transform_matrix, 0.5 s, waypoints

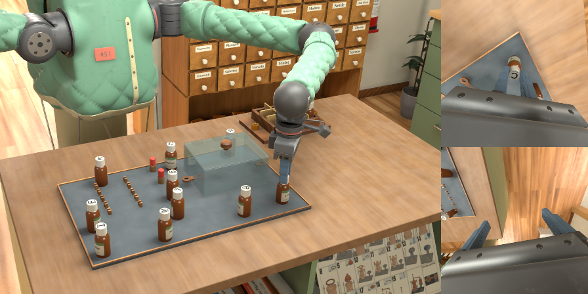R 598 -619 284, 0 0 -100, 0 -100 0, 110. L 893 106 89, 1 0 -100, 62 -78 0, 23. Base. Camera 1794 -727 861, -71 50 -50, 56 83 4
right matrix: 1.000 0.001 -0.002 0.598 0.001 -1.000 0.001 -0.619 -0.002 -0.001 -1.000 0.284; gripper: 0.110
left matrix: 0.781 0.624 0.011 0.893 0.624 -0.781 0.003 0.106 0.010 0.005 -1.000 0.089; gripper: 0.023
base: 0.000 0.000 0.000

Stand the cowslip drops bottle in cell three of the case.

right matrix: 1.000 0.001 -0.003 0.598 0.001 -1.000 0.000 -0.620 -0.003 0.000 -1.000 0.284
left matrix: 0.781 0.624 0.012 0.884 0.624 -0.781 0.002 0.113 0.011 0.007 -1.000 0.107; gripper: 0.000
